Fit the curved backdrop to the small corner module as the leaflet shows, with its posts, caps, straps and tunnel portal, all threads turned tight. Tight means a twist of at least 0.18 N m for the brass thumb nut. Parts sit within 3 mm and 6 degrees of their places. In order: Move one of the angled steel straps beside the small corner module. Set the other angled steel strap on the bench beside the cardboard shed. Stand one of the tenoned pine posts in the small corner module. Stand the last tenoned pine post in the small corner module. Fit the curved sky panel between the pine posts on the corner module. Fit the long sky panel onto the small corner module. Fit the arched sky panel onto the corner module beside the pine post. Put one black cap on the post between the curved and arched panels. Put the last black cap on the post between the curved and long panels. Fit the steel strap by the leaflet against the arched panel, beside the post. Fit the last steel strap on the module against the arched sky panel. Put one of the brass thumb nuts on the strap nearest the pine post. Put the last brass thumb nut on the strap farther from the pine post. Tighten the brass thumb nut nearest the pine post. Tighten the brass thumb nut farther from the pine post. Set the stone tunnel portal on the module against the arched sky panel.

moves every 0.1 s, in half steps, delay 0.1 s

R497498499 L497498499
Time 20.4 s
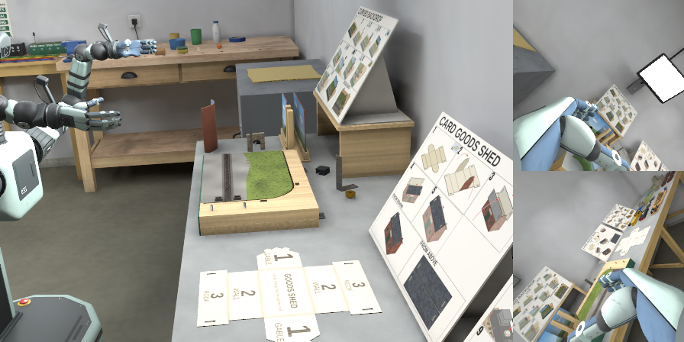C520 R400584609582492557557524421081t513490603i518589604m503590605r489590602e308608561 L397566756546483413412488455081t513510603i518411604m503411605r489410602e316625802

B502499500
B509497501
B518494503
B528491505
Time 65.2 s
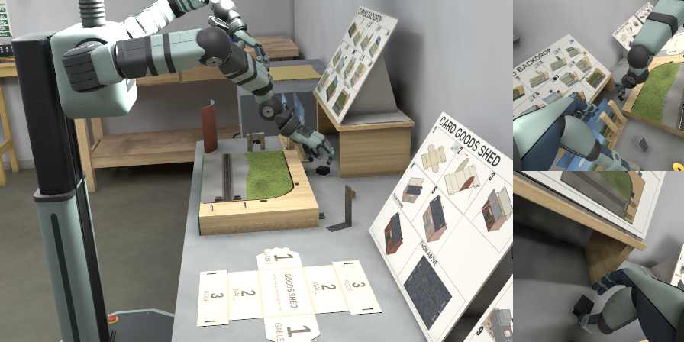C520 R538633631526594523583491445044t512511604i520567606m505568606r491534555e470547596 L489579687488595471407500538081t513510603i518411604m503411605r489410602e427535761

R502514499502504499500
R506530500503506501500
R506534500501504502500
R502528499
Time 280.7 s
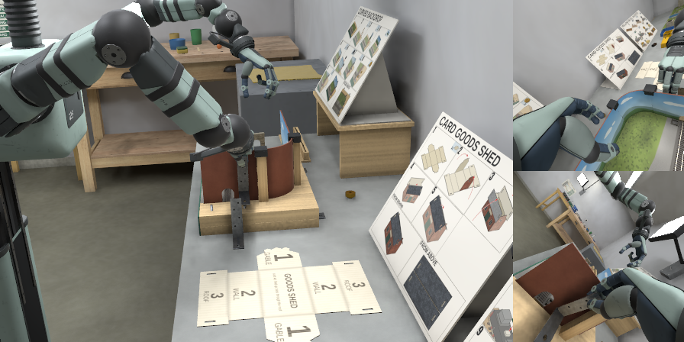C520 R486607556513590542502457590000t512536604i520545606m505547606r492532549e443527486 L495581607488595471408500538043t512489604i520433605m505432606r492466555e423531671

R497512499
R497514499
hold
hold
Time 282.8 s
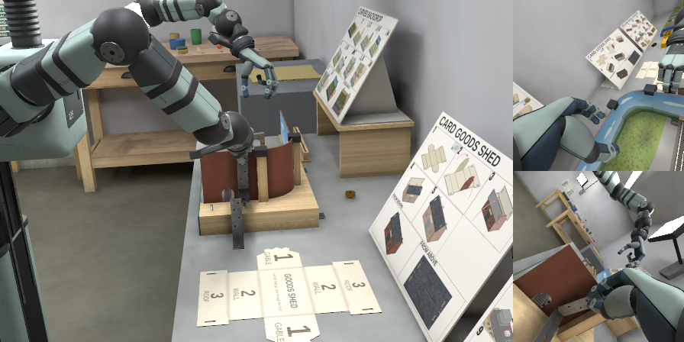C520 R486605556513589543502457590000t512536604i520545606m505547606r492532549e442526485 L495581607488595471408500538043t512489604i520433605m505432606r492466555e423531671

R495514498
R497514499
R497514499
hold
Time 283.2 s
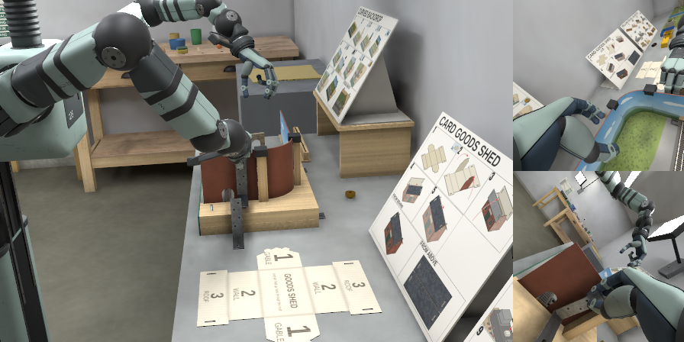C520 R485608556514589543503456590000t512536604i520545606m505547606r492532549e443528485 L495581607488595471408500538043t512489604i520433605m505432606r492466555e423531671

hold
hold
R498498496
R498490496
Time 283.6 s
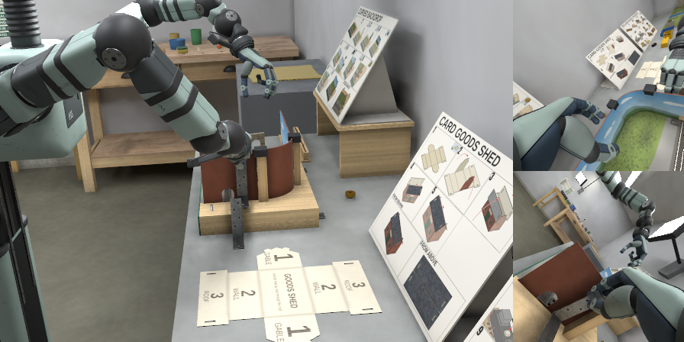C520 R485608556514589543503456590000t512536604i520545606m505547606r492532549e443528485 L495581607488595471408500538043t512489604i520433605m505432606r492466555e423531671

R497486499
R498482501
R498486501
R496492500
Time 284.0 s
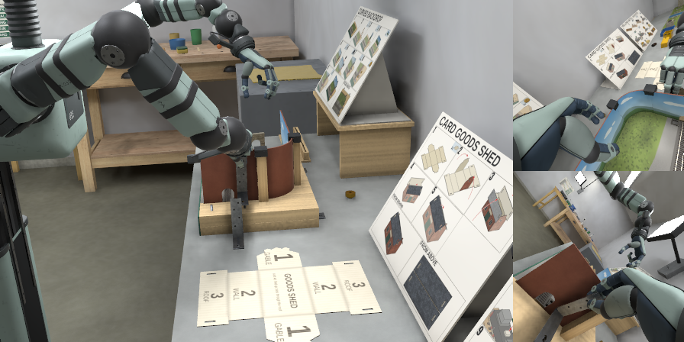C520 R486605556514589543503456590000t512536604i520545606m505547606r492532549e442526485 L495581607488595471408500538043t512489604i520433605m505432606r492466555e423531671

R497494499
hold
hold
hold
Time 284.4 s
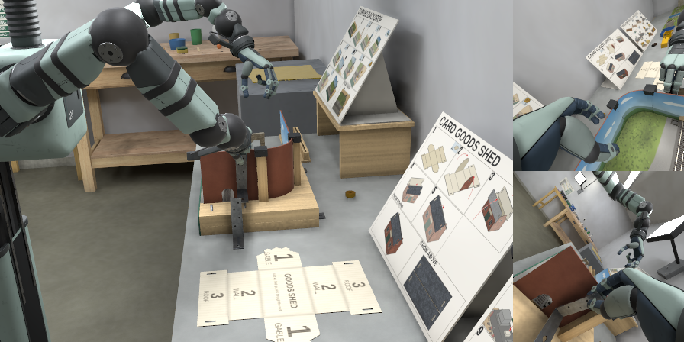C520 R485605556514589543503456590000t512536604i520545606m505547606r492532549e442526485 L495581607488595471408500538043t512489604i520433605m505432606r492466555e423531671

hold
R498500501
R499502503
R501504502
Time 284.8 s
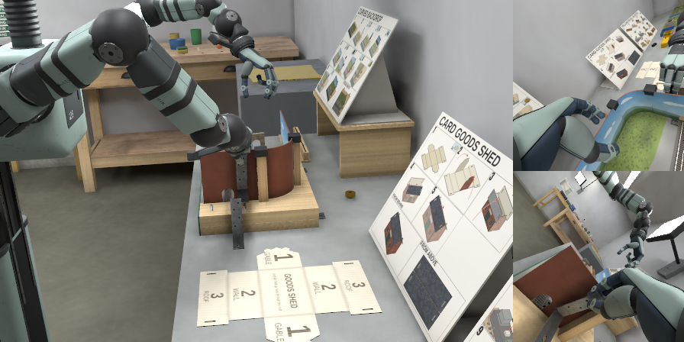C520 R486605556514589543503456590000t512536604i520545606m505547606r492532549e442526485 L495581607488595471408500538043t512489604i520433605m505432606r492466555e423531671

R500504500
R498502501
hold
hold
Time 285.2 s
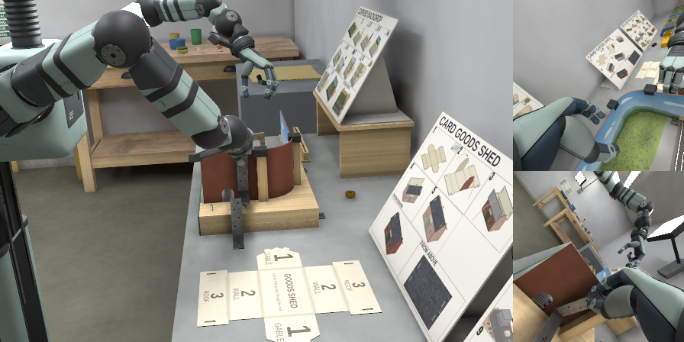C520 R486606557514589543503456590000t512536604i520545606m505547606r492532549e443527486 L495581607488595471408500538043t512489604i520433605m505432606r492466555e423531671

hold
hold
R496500500
hold
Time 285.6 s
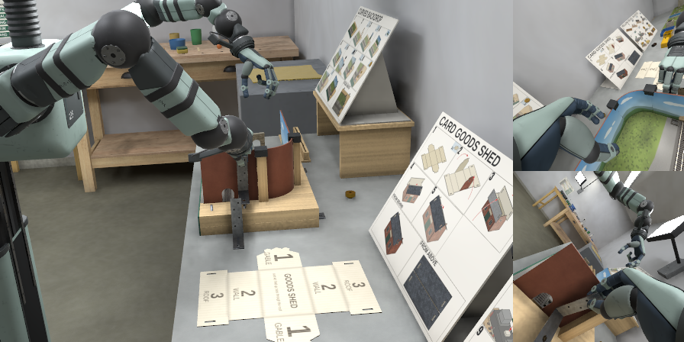C520 R486606557514589543503456590000t512536604i520545606m505547606r492532549e443527486 L495581607488595471408500538043t512489604i520433605m505432606r492466555e423531671

R497500499
R497500499
R497500499
hold
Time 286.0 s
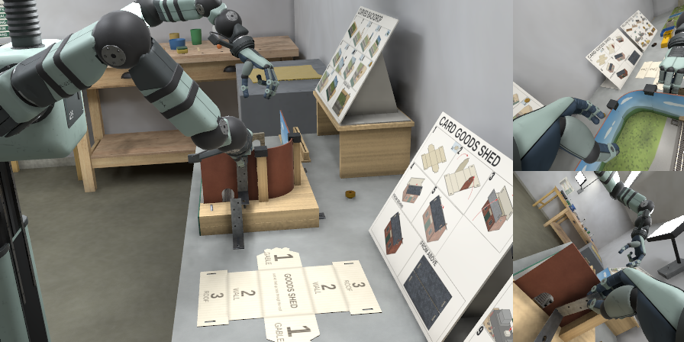C520 R486606557514589543503456590000t512536604i520545606m505547606r492532549e443527486 L495581607488595471408500538043t512489604i520433605m505432606r492466555e423531671

hold
hold
hold
R497500499
hold
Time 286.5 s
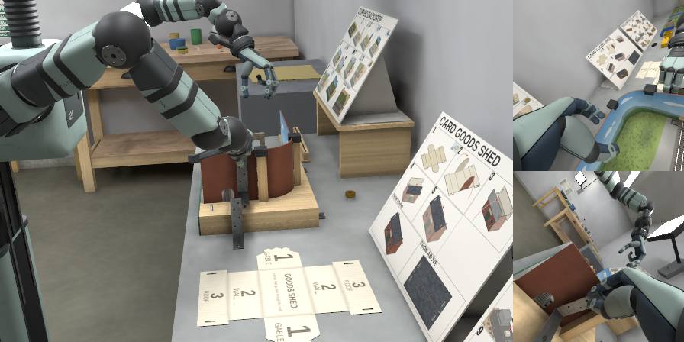C520 R486606557514589543503456590000t512536604i520545606m505547606r492532549e443527486 L495581607488595471408500538043t512489604i520433605m505432606r492466555e423531671

R497502499
hold
R498502501
hold
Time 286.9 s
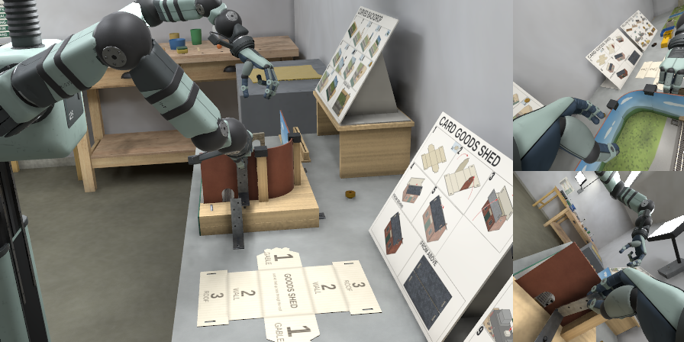C520 R486607557514589543503456590000t512536604i520545606m505547606r492532549e443527486 L495581607488595471408500538043t512489604i520433605m505432606r492466555e423531671

R497500499
hold
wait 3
R497500499
R497502499
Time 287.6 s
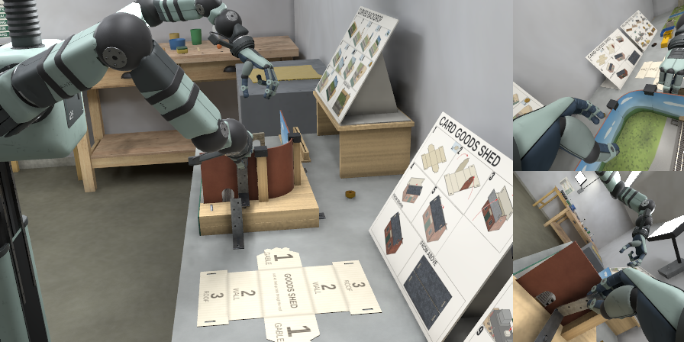C520 R486607557514589543503456590000t512536604i520545606m505547606r492532549e443528486 L495581607488595471408500538043t512489604i520433605m505432606r492466555e423531671

R497504499
R496504500
R496504502
R498504501
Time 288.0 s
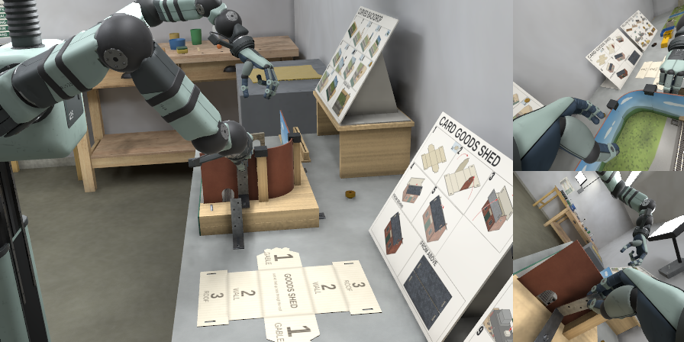C520 R486609556514589543503456590000t512536604i520545606m505547606r492532549e444529486 L495581607488595471408500538043t512489604i520433605m505432606r492466555e423531671

hold
R497498499
hold
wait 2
R498496496499494507500t501505498i499496498m500496498
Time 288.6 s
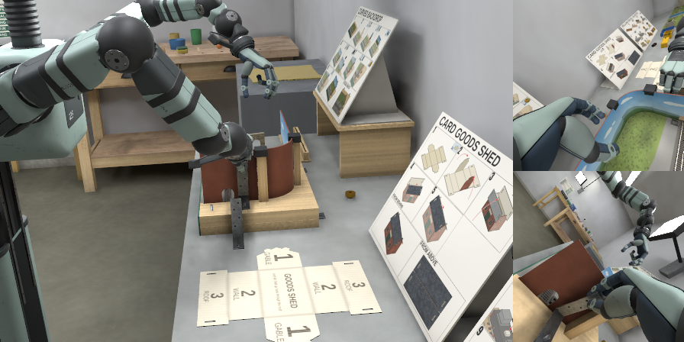C520 R486609557514589543503456590000t512536604i520545606m505547606r492532549e444529486 L495581607488595471408500538043t512489604i520433605m505432606r492466555e423531671

R500496496500488515500t501500500i500499500m500499500
R502496495501486519500t500499500i500501500m500501500
R501494493501486517500
R500488496499492509500i500502500m500502500
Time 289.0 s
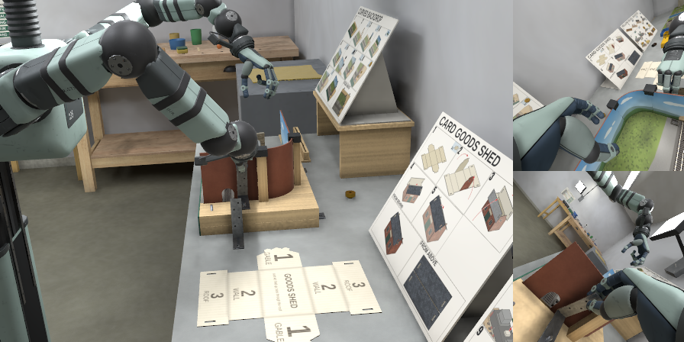C520 R486608556500590544500456590001t512533605i520546606m505548606r492532549e446533486 L495581607488595471408500538043t512489604i520433605m505432606r492466555e423531671

R497484497t500500499
R495480498500500500500t500495500i500506500m500505500
R497478497t500494500m500504499r500501503
R498478496t501494500r500501505
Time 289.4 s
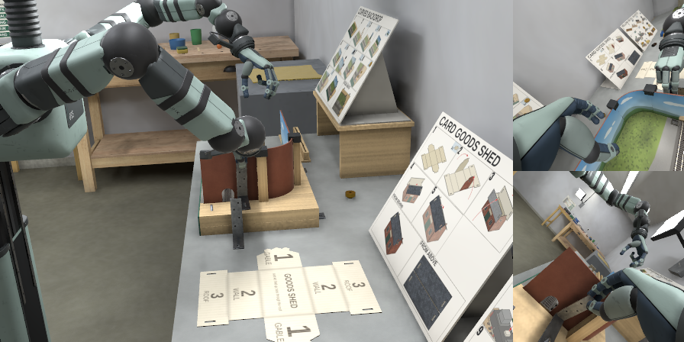C520 R486605555497590543499457590006t512532604i520549606m505551606r492532549e445530486 L495581607488595471408500538043t512489604i520433605m505432606r492466555e423531671

R498480496t501497500m500501499
Rm500499500r500501504
R497496499i500500499
hold
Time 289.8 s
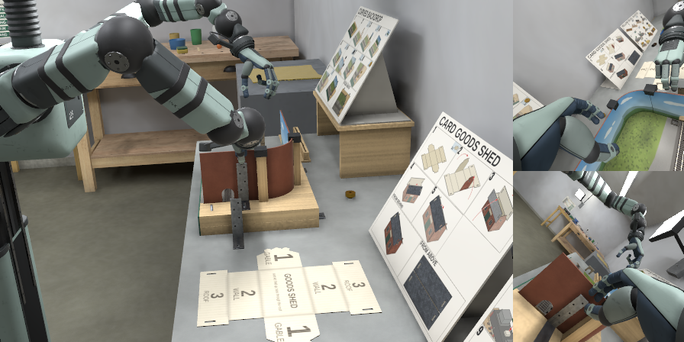C520 R486602555497590543499456590012t512528604i520552606m505552605r492533554e444529485 L495581607488595471408500538043t512489604i520433605m505432606r492466555e423531671

hold
R494492490495500498500t500496500i500503500m500504500
R491490478490500496500i500504501
R487508464483500490500
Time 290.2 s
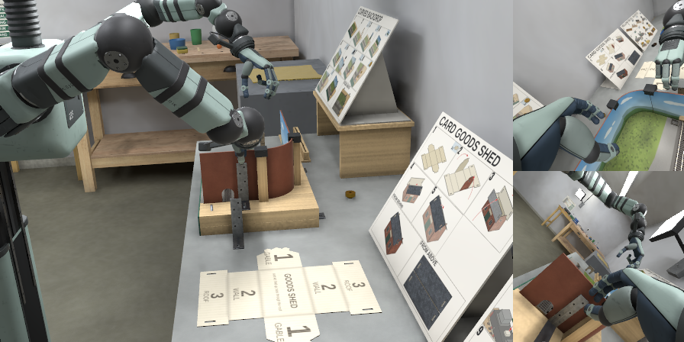C520 R486601553498591541499459591015t512526604i520553605m505553605r492533555e442526485 L496581607488595471408500538043t512489604i520433605m505432606r492466555e423531671

R483528453476502488500i500502500
R481538449473502487500
R483540453475500486500
R489538468483498490500
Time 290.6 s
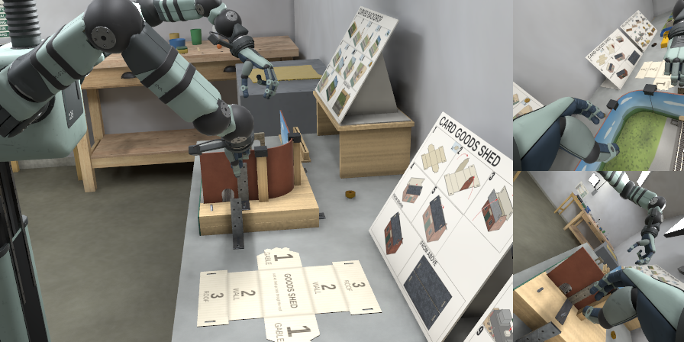C520 R483608543507597525497475597020t512524604i520556605m505556605r492533555e439519488 L495581607488595471408500538043t512489604i520433605m505432606r492466555e423531671

R492536482490498496500
R496524491
R498508496499500498500
hold
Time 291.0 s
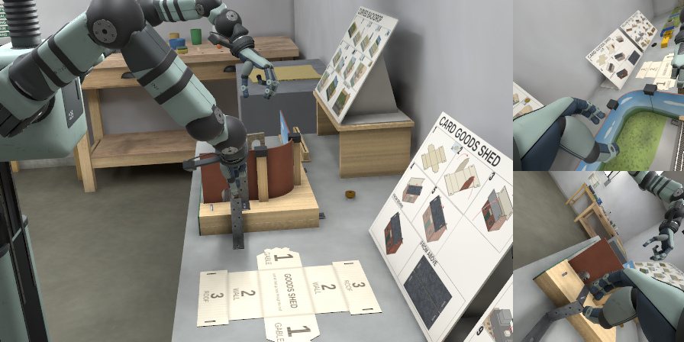C520 R482614539510598518495482598020t512524604i520556605m505556605r492533555e441520489 L496581607488595471408500538043t512489604i520433605m505432606r492466555e423531671

hold
hold
hold
R498514501500502500500
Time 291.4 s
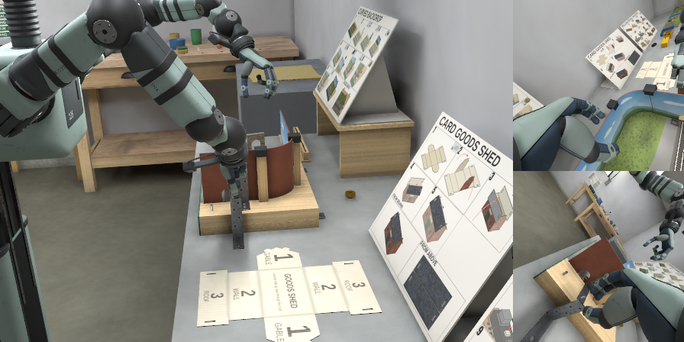C520 R482614539510598518495482598020t512524604i520556605m505556605r492533555e440520489 L495581607488595471408500538043t512489604i520433605m505432606r492466555e423531671

R496530502
R496534502500502500500
R498528501
R497516499
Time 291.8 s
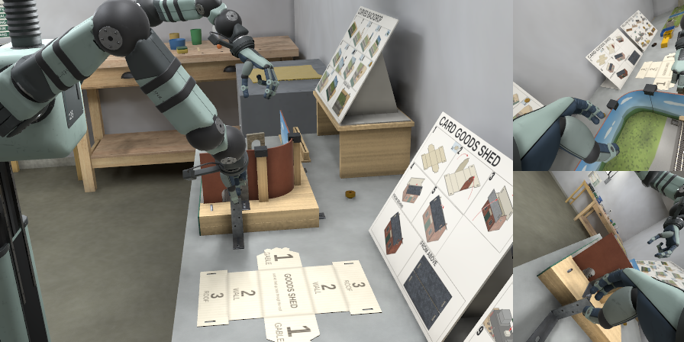C520 R482620539510598518497482598020t512524604i520556605m505556605r492533555e443524490 L495581607488595471408500538043t512489604i520433605m505432606r492466555e423531671

hold
hold
hold
Rt500503500i500497500m500496500
Rt500504500i500495500m500494500
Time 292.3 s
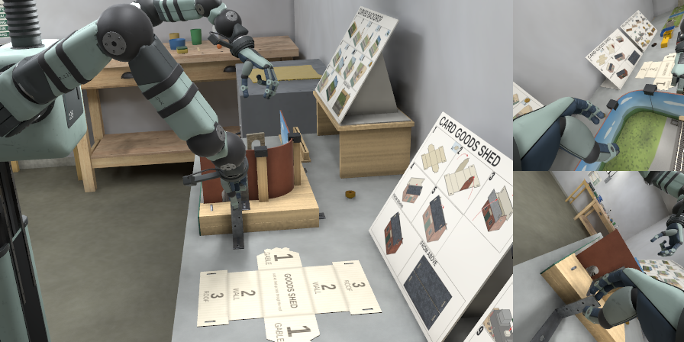C520 R482622539510598518497482598019t512524604i520556605m505555606r492533555e443525490 L495581607488595471408500538043t512489604i520433605m505432606r492466555e423531671

hold
Rt500504500i500495500m500494499
Ri500495500m500494499
Rt500503500i500495500m500495500
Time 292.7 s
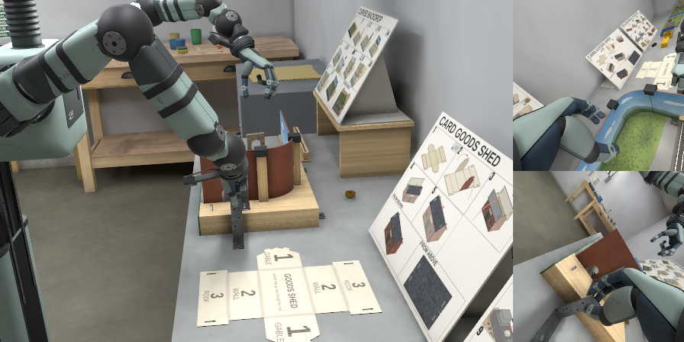C520 R482622539510598518497482598008t512529604i520550605m505548605r492533555e443525490 L495581607488595471408500538043t512489604i520433605m505432606r492466555e423531671

Rt500503500i499495500m500496500
Rt500503500i499495500m500496500
Rt500504500i500495500
Rt500499500i500498500m500499500
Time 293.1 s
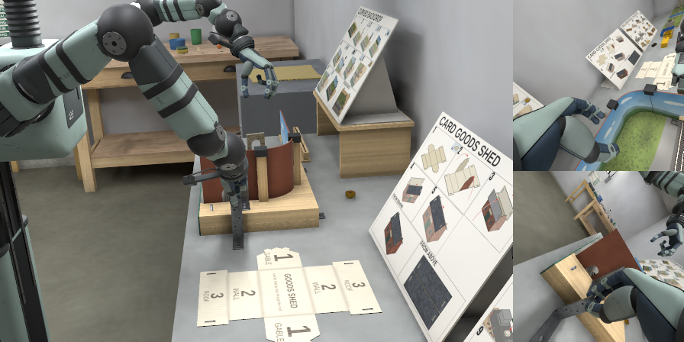C520 R482622539510598518497482598001t513531604i520544606m506544605r492533555e443525490 L495581607488595471408500538043t512489604i520433605m505432606r492466555e423531671

Rt501504499i499498499m500498499
Rt501509497i499497498m499496498r500500498
Rt501512496i499496498m499496497
Rm499496497r500500497
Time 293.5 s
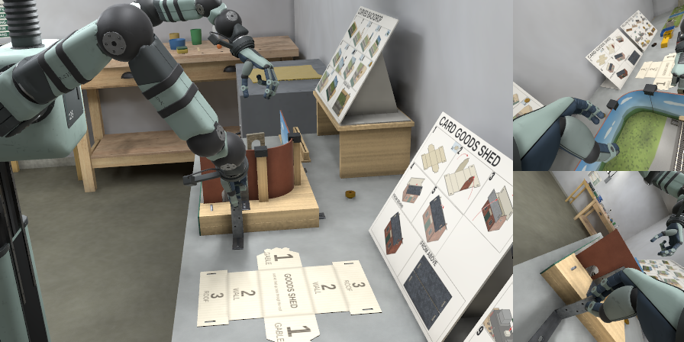C520 R482622539510598518497482598000t513532604i520544605m505543605r492533554e443525490 L495581607488595471408500538043t512489604i520433605m505432606r492466555e423531671

Ri499495498m500494497
Rr500500498
Rr500500498
Rr500500498
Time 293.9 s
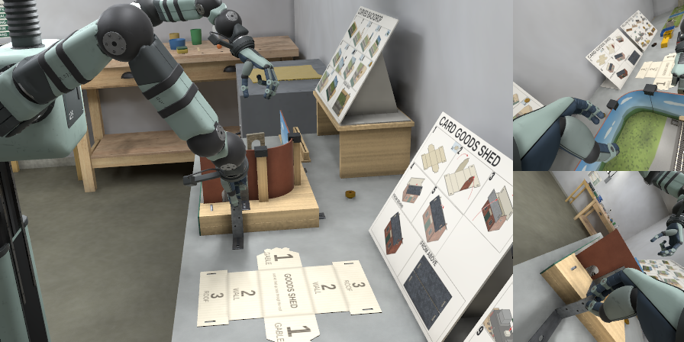C520 R482622539510598518497482598000t513532604i520543605m506543605r492533551e443525490 L495581607488595471408500538043t512489604i520433605m505432606r492466555e423531671

hold
Rr500498499
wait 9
R498476501
R498452501503500501500e481476486
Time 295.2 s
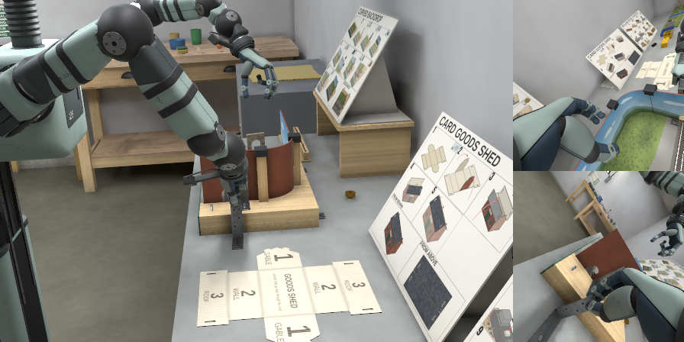C520 R482621539510598518497482598000t513532604i520543605m506543605r492531550e443523490 L495581607488595471408500538043t512489604i520433605m505432606r492466555e423531671

R494430502511498500500
R486422508517496499500
R468432528520496501500
R451450550518496501500
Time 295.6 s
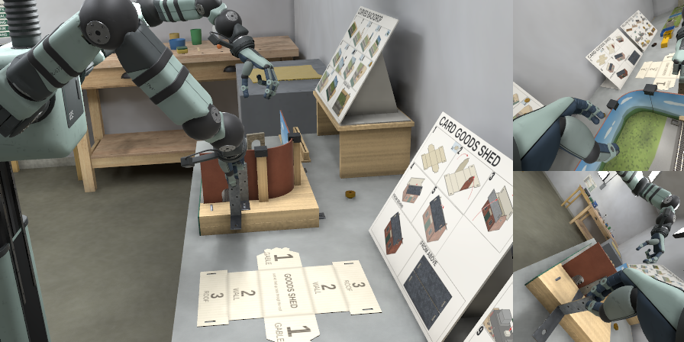C520 R480606541510596527495473596000t513532604i520543605m506543605r492531550e436517484 L495581607488595471408500538043t512489604i520433605m505432606r492466555e423531671

R446464559517498499500
R450474557517498499500
R464492539511498500500
R480508519504498500500
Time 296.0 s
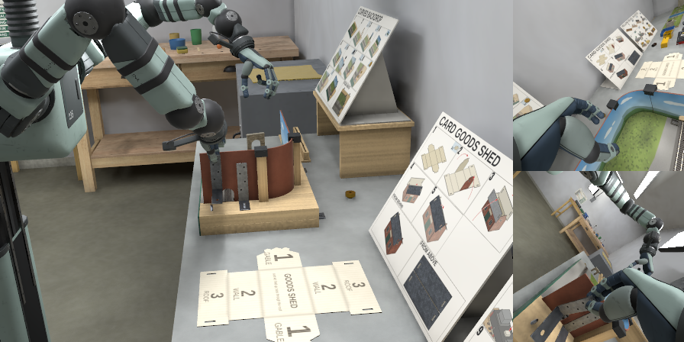C520 R469599554509592539493461592000t513532604i520543605m506543605r492531550e435515484 L495581607488595471408500538043t512489604i520433605m505432606r492466555e423531671

R490512508504500500500
R495508504
R494504502
hold
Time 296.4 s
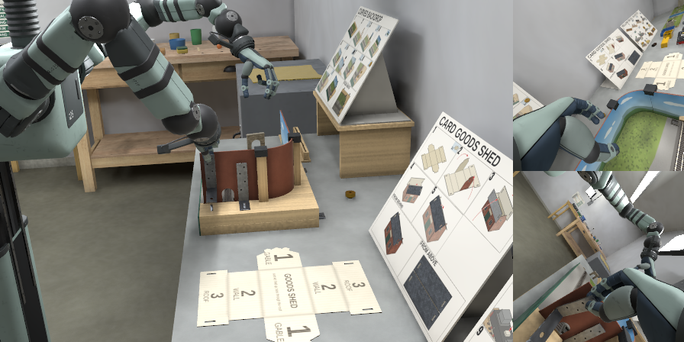C520 R468601556509591541493459591000t513532604i520543605m506543605r492531550e436516485 L496581607488595471408500538043t512489604i520433605m505432606r492466555e423531671

hold
hold
hold
hold
hold
